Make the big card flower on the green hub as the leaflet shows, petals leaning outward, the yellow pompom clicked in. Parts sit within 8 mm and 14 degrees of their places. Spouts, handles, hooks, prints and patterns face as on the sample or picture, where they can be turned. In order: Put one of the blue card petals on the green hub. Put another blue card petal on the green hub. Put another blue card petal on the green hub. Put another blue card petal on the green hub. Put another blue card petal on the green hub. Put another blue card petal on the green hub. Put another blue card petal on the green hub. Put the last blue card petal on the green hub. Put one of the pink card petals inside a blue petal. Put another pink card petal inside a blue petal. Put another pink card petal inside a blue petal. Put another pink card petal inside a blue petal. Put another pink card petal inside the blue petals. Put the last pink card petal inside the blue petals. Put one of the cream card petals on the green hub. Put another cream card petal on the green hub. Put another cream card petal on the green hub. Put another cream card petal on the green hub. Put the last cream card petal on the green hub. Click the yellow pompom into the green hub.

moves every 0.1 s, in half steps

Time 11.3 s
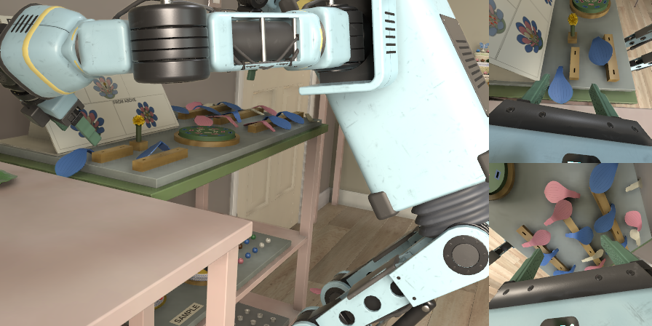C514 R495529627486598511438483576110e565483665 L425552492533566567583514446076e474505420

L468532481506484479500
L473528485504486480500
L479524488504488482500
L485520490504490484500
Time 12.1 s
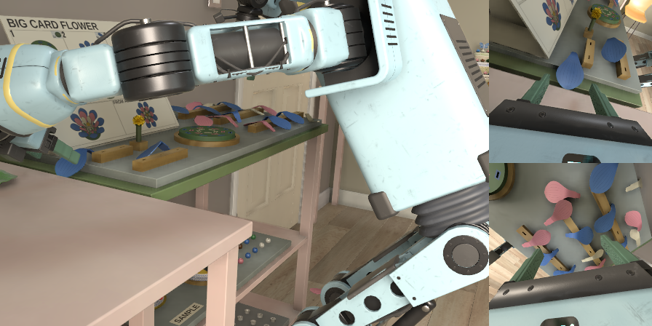C514 R495529627486598511438483576110e565483665 L416561487536554576591496460076e469511427

hold
L500500500500500500500
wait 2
L505508513
L510514525
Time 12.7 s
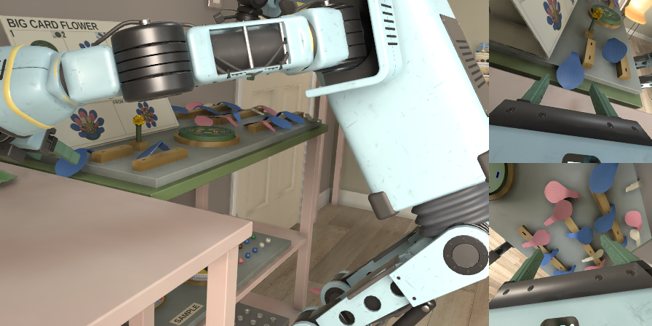C514 R495529627486598511438483576110e565483665 L416561488536554576591495460076e469511427

L511516527500502500500
L511514525
L510514521
L508512517
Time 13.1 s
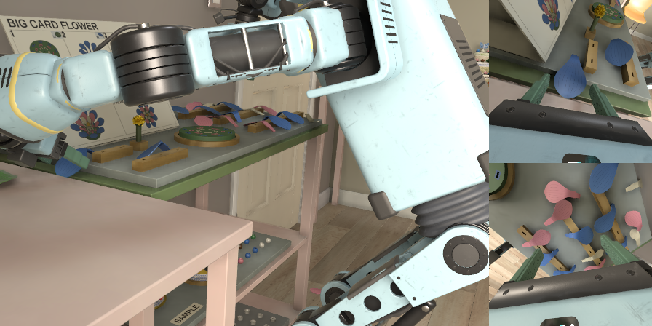C514 R495529627486598511438483576110e565483665 L419565494537554575591495459076e469512428

L507510513
L503506508
L502504504
hold
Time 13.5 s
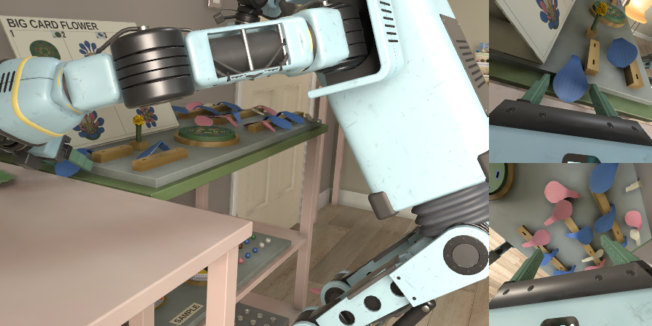C514 R495529627486598511438483576110e565483665 L420567496537554575591495459076e469513428

L500500500
L500498500498500498497
L500498500498500498497
L500500500500500500497
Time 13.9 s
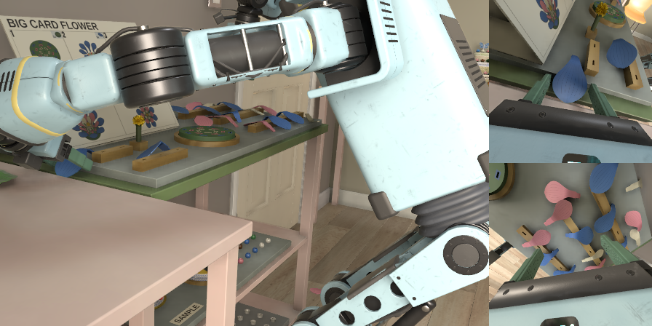C514 R495529627486598511438483576110e565483665 L420566496537555575591494459073e468513428

hold
L500500500500500500497
hold
L500500500500500500497
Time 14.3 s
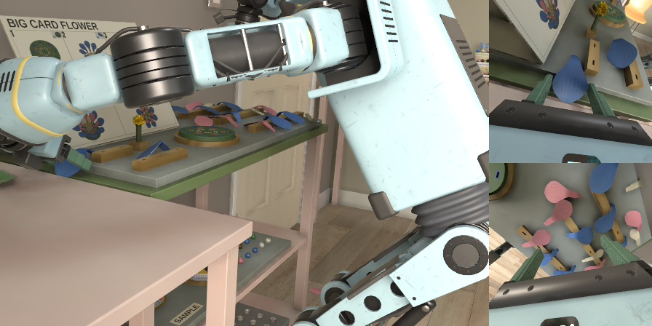C514 R495529627486598511438483576110e565483665 L420567496537554575591494459067e468513428

hold
L500500500500500500497
hold
L500500500500500500497
hold
L500500500500500500497
L500494500500500500497
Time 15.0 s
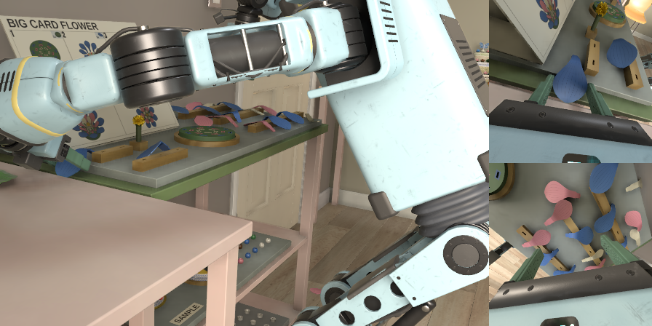C514 R495529627486598511438483576110e565483665 L420567496537554575591494459063e468513428

L500486500500500500497
L500476500500500500497
L500472500500500500497
L500470500500500500497
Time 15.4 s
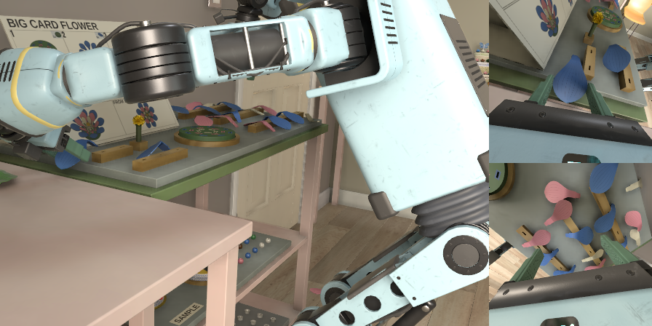C514 R495529627486598511438483576110e565483665 L420561496537555575591494459063e469511427

L500472500500500500497e503484494
L500474500500500500497e500484496
L500480500500500500497
L500488500500500500497
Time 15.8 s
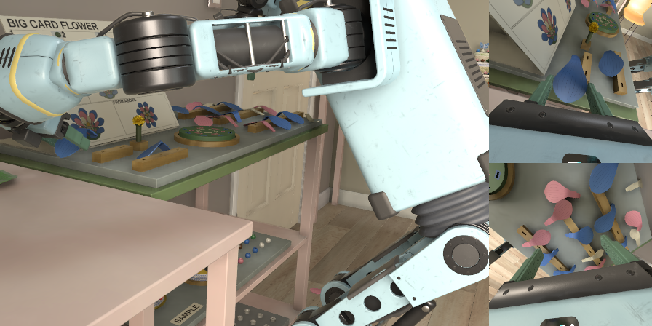C514 R495529627486598511438483576110e565483665 L420557496537555575591494459062e469508426

L500496500500500500497
L500500500500500500497
L500502500500500500497
L500500500500500500497
L500500500502500500497
L500500500502500500497
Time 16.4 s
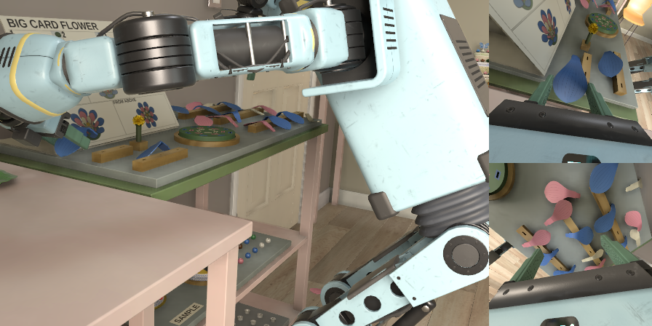C514 R495529627486598511438483576110e565483665 L420556496537554575591495459062e469508426

L500500500500500500497
L500498500498500500497
L505486509496502504497
L512472517491504509497
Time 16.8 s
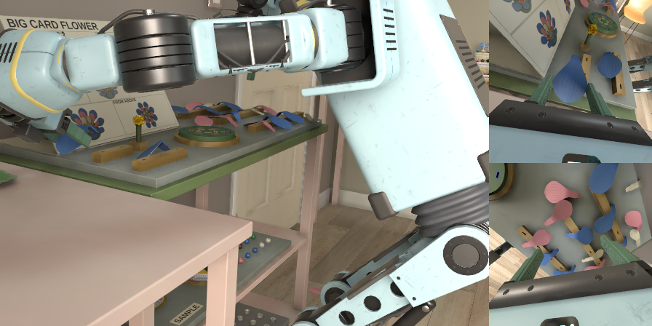C514 R495529627486598511438483576110e565483665 L421555497537556574591495459062e470508425

L521460526489504513497
L531456535486506517497
L539452548482508518500
L544450557480508518500
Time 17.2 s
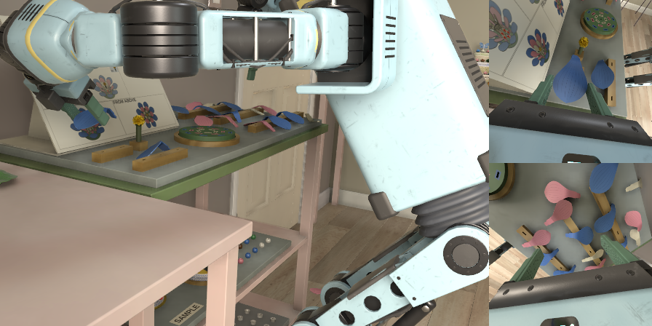C514 R495529627486598511438483576110e565483665 L428544506532570564589502454062e472503423

L548452563478510520497
L552456566478512522500
L553460568476512522497e475466532
L553466568476512520497
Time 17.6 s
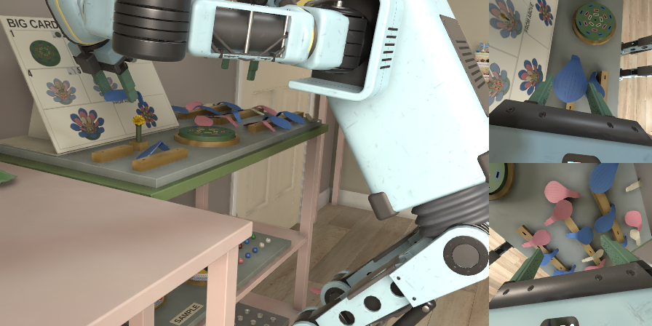C514 R495529627486598511438483576110e565484665 L438536518525583550584507447062e468497427

L552472566476514520497
L552476566474514519500
L550482565472514519500
L550488563474516519500
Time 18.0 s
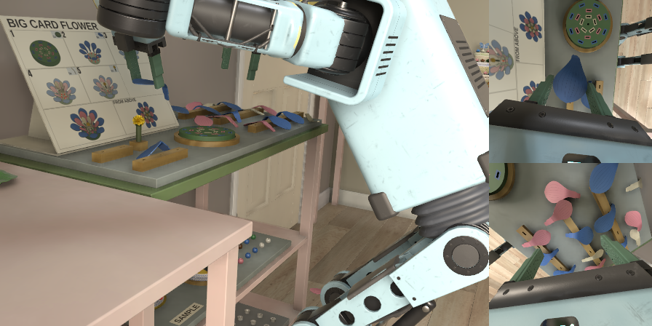C514 R495529627486598511438483576110e565484665 L451530534514595528576508435062e460490442

L546498557474514517500
L541506550476512516500e479464586
L534516542479512512500e486468577
L527524535481512512500e489482571
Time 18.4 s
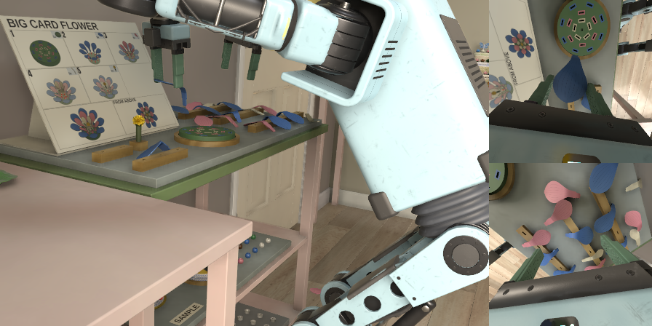C514 R495529627486598511438483576110e565483665 L459532545504599510568504427062e455483460

L518534524481510510500
L511538513483508506500
L505538507489506505500
L502536502494504503500
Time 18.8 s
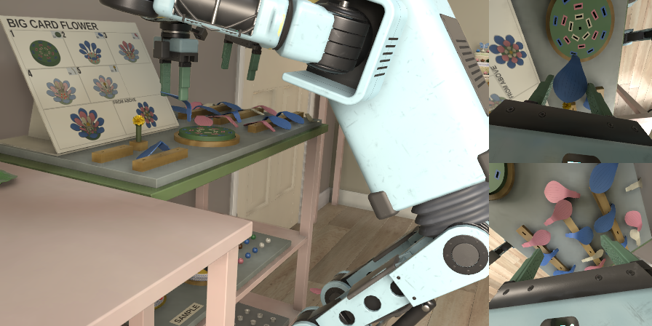C514 R495529627486598511438483576110e565483665 L461540547499600499564500423062e454483471

L500528498
L500520498
L500512500
L500506502
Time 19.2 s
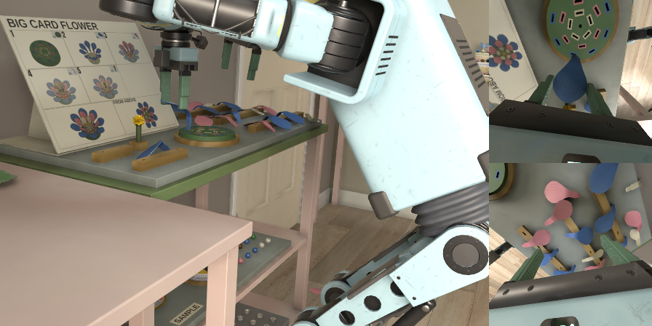C514 R495529627486598511438483576110e565483665 L461544547499600498564499423062e453485471

hold
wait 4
L500500502
L498500504
L498502504
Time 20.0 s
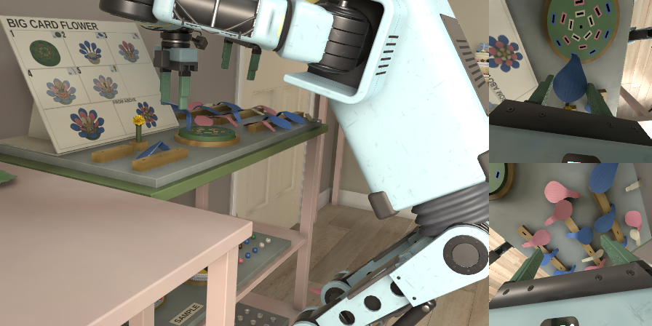C514 R495529627486598511438483576110e565483665 L461544548499600499564499423062e453485472

L500504502
L500506500
L500508498
L500508498
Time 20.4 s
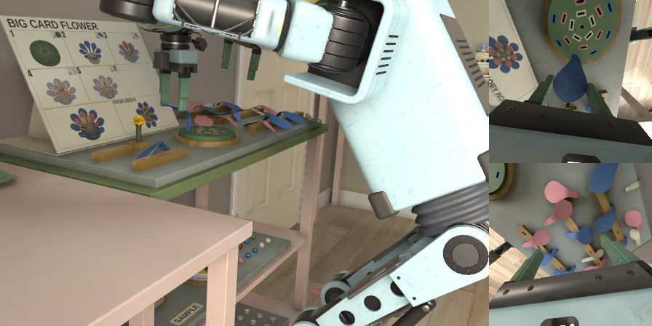C514 R495529627486598511438483576110e565483665 L461546548499600499564499423062e453486472

L500508500
L500508500
L500508500
L500508500500500498500
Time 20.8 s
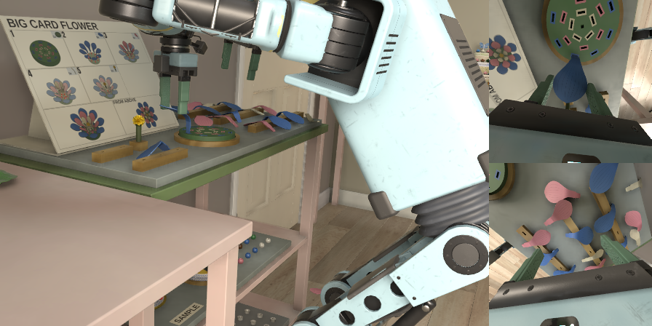C514 R495529627486598511438483576110e565483665 L461547548499600499564499423062e453487472

L500506500500500498497
L500504500502500500497
hold
L500500500500500500497
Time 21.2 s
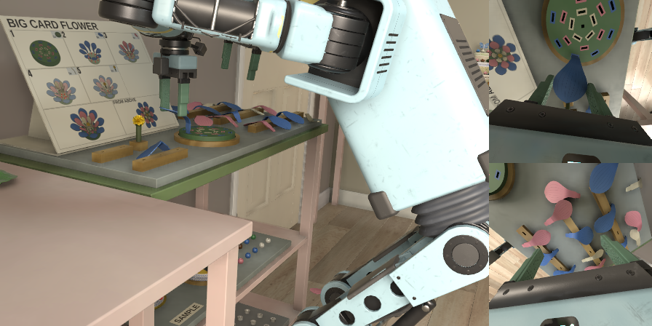C514 R495529627486598511438483576110e565483665 L461548548500600500564500423062e453488471

L500500500498500498497
L500500500500500498497
L500500500500502500497
hold
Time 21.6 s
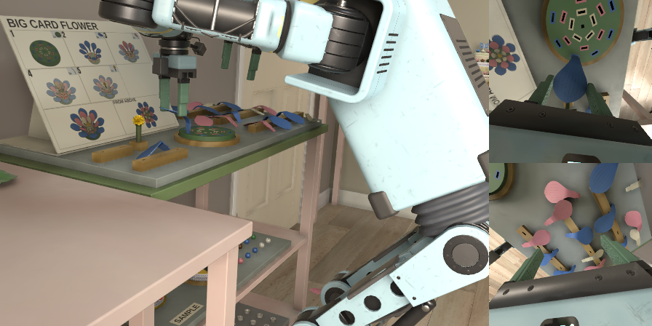C514 R495529627486598511438483576110e565483665 L461548548500600499563499423062e453488471

hold
L500500500500500500497
L500502500500500500497
L500504500500500500497
L500506500500500500497
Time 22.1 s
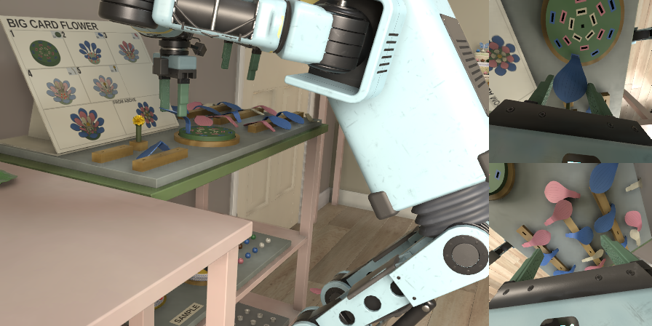C514 R495529627486598511438483576110e565483665 L461548548500600499563499423062e453488472

L500508500500500498497
L500508500
L502508500500500500497
L502508500
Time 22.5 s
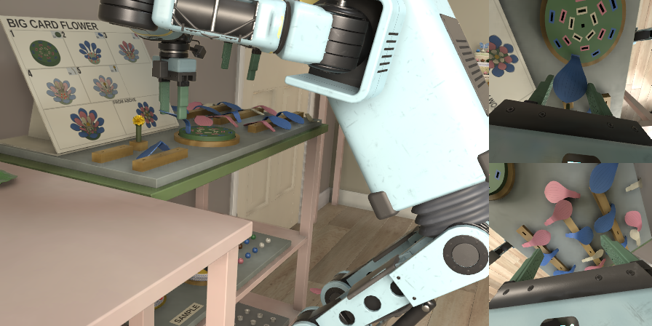C514 R495529627486598511438483576110e565483665 L461550548500600499563499423062e453489471

L504508502
L504506502
L504504502
hold
L500502500
L498502500500500498497
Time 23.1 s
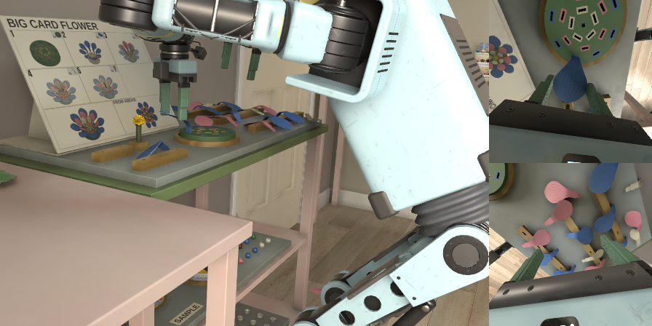C514 R495529627486598511438483576110e565483665 L461550548500600499563499423062e452489472

L498500498500500498497
hold
L500500500
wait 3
L500500500500500500510
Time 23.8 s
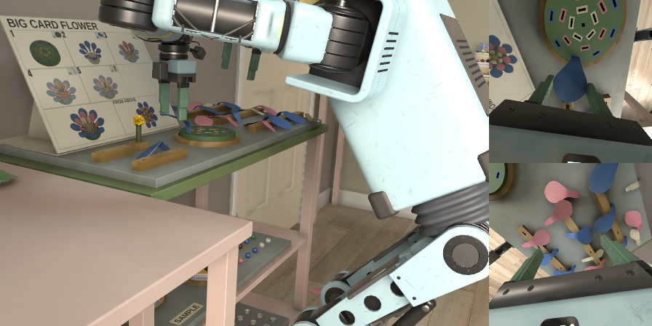C514 R495529627486598511438483576110e565483665 L461551548501600499563499423062e452489471

L500500500500500500509
hold
hold
L500494500e502490500
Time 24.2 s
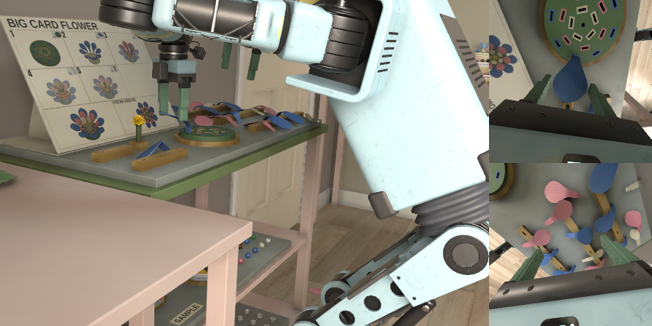C514 R495529627486598511438483576110e565483665 L461551548501600499563499423071e452489471

L500482500
L505474490500498498500
L509472475501494494500
L513474453503490488497
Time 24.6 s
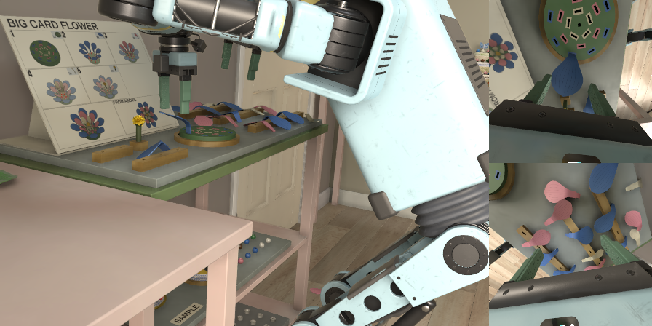C514 R495529627486598511438483576110e565483665 L462546545503600500565498424071e453487469

L515476435504486484500
L511482427504480478497
L507490428505478474497
L503498432503478474497
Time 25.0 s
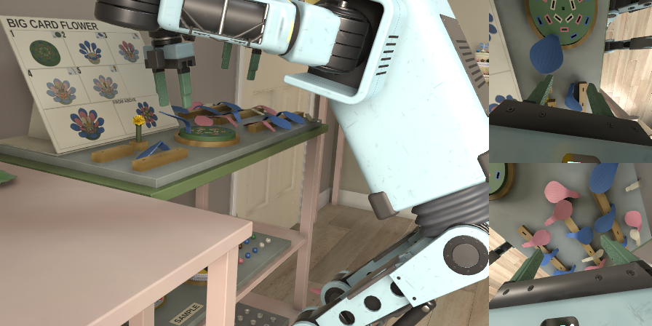C514 R495529627486598511438483576110e565483665 L464542530518598505574490433065e457489451

L498504441503478474497e525514436
L493508451501476472497
L490512459499476472497
L488516465499478472497
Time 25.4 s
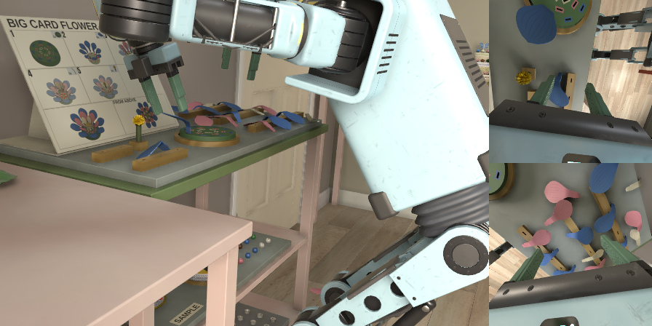C514 R495529627486598511438483576110e565483665 L463543519536593510581474447059e461493438

L485518472499480472497
L482520480497482474497
L481520488496484478497
L480520496496486479497
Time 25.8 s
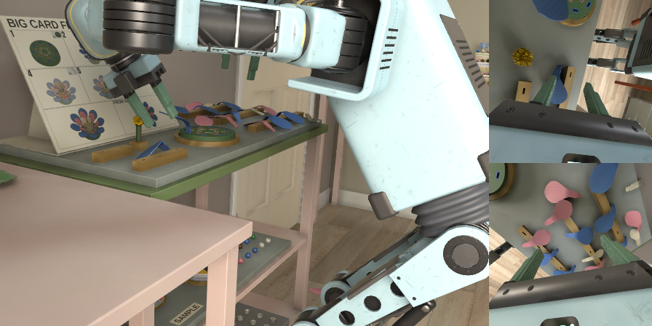C514 R495529627486598511438483576110e565483665 L459547514552584515581457460053e462497436

L481520504498488482497
L481520512498488484497
L482516518497490488497
L486514519497494490497
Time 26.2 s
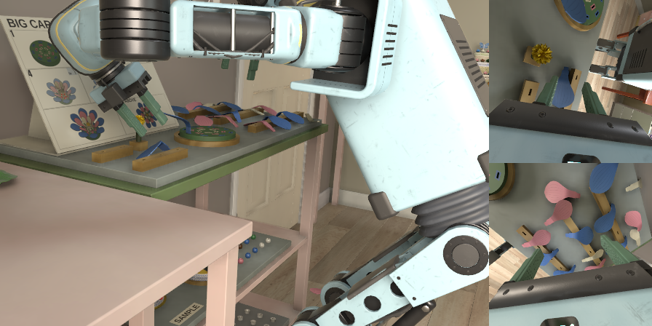C514 R495529627486598511438483576110e565483665 L455551517561577518578446468047e460500440

L488510517497496492497
L493508513499496494497
L497504506500498498497
L500500500500500500497
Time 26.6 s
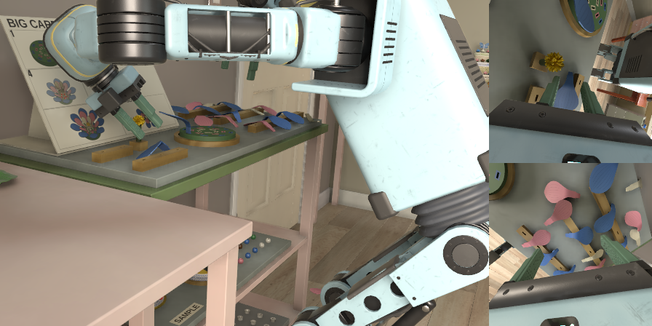C514 R495529627486598511438483576110e565483665 L454553519564574519576442470041e458501444

L500498500500500500497
L500500502500500500497
L500500500500500500497
L500500500500500500497
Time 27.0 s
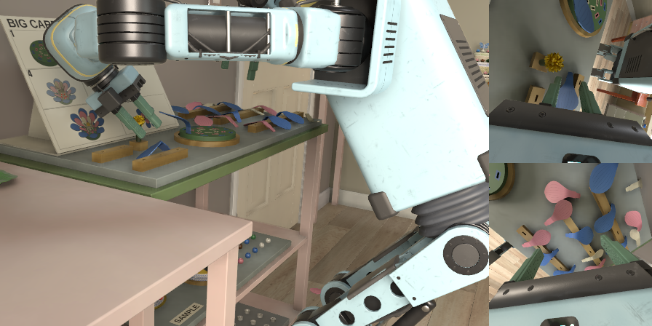C514 R495529627486598511438483576110e565483665 L454553519564574518576442470035e458501444

L500500500500500500497
L500500500500500500497
L500500500500500500496
hold
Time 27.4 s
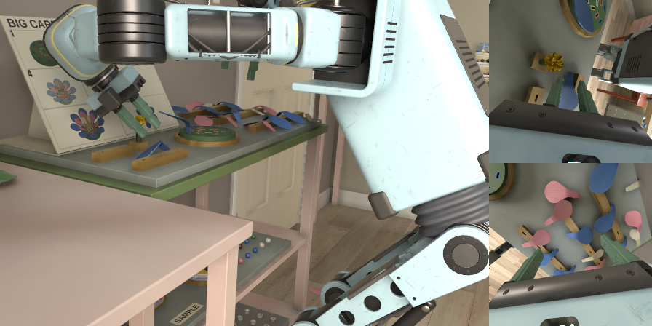C514 R495529627486598511438483576110e565483665 L454553519564574518576442470028e458501444

L500500498
hold
hold
hold
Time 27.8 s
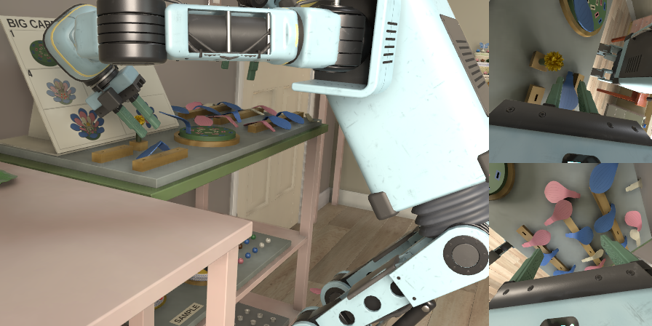C514 R495529627486598511438483576110e565483665 L454553519564574518576442470028e458501444

L510510503
L518520506
L519524506e500502500
L519524506
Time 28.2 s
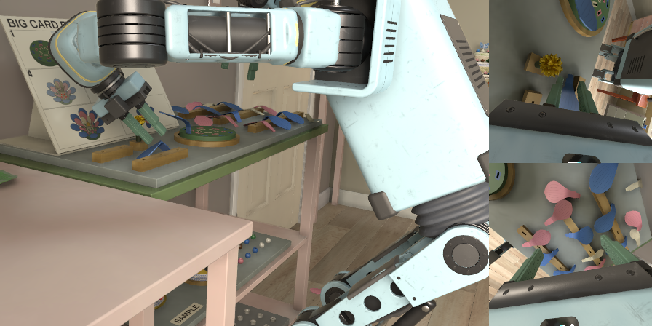C514 R495529627486598511438483576110e565483665 L457557520564574518576442470028e459502443

L518518504
L514516503
L510512503
L506508503
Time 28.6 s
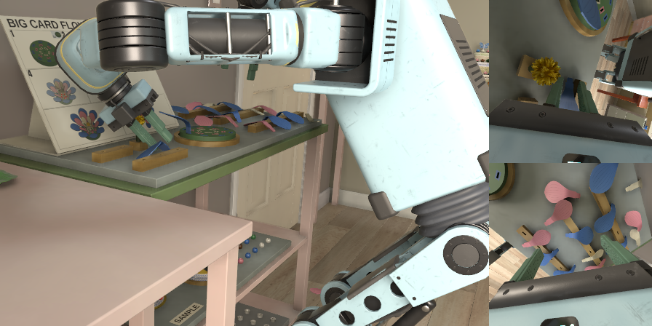C514 R495529627486598511438483576110e565483665 L460560521564574518576442470028e459503443

L502504500
hold
L500500500500500500497
L500500500500500500497
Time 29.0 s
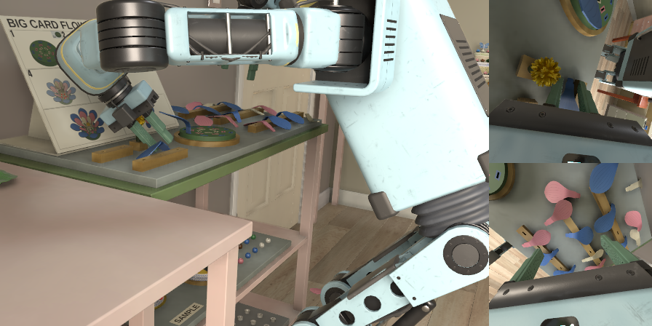C514 R495529627486598511438483576110e565483665 L460561521564574518576442470028e459503443

hold
L500500500500500500497
hold
L500500500500500500497
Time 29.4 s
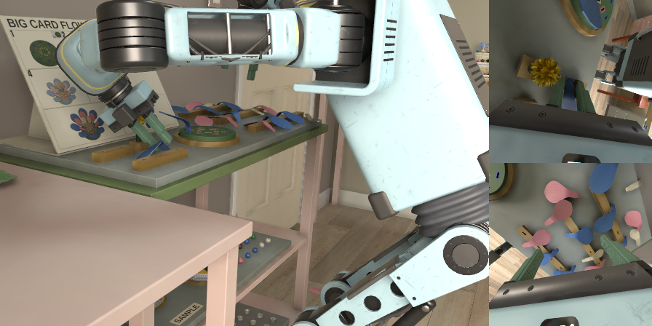C514 R495529627486598511438483576110e565483665 L460561521564574518576442470022e459503443

hold
L500500500500500500497
hold
L500500500500500500497
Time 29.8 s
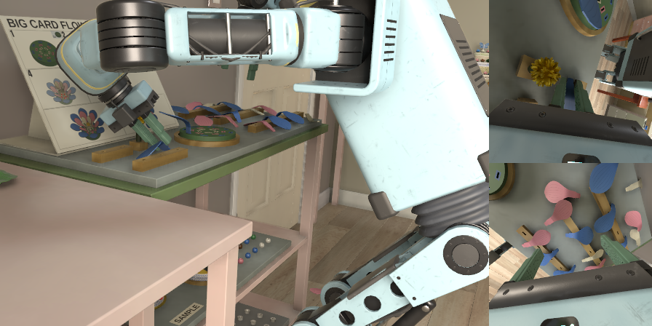C514 R495529627486598511438483576110e565483665 L460560521564574519576442470017e459503443

hold
L500500500500500500497
hold
L500500500500500500497
L500500500500500500497
L500494500500500500497
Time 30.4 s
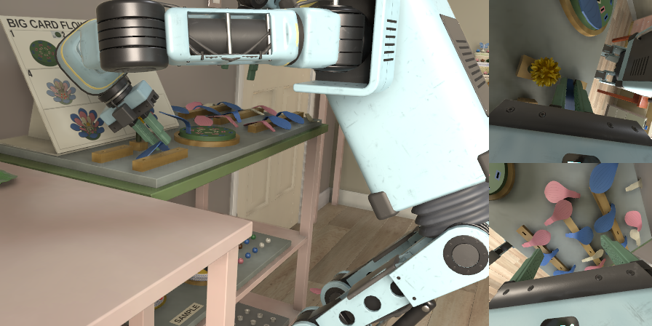C514 R495529627486598511438483576110e565483665 L460560521564574518576442470016e459503443

L500486500500500500497
L500476500500500500497
L502472500500500500497
L502470500500500500497
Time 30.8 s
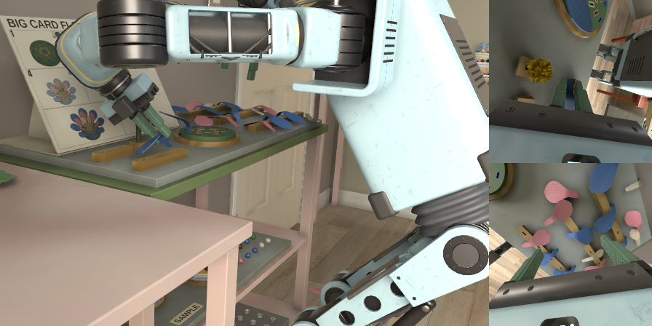C514 R495529627486598511438483576110e565483665 L460556521564574519576442470016e459502443

L500472500500500500497
L498474500500500500497
L500480500500500500497
L500490500500500500497
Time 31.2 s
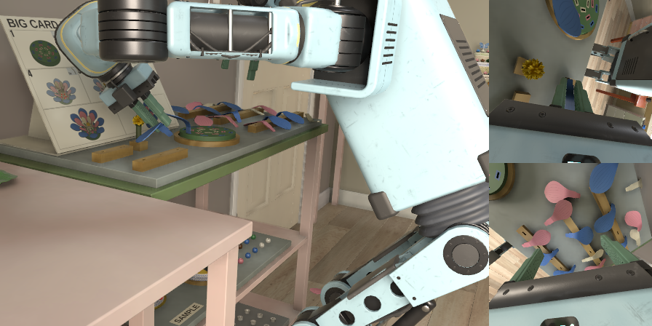C514 R495529627486598511438483576110e565483665 L460550521564575519576442470016e459500442

L500496500500500500497
L500500500500500500497
L500500500500500500497
L500500500500500500497
L500500500500500500497
L500500500500500500497
L500500500500500500497
L502500502498500500497
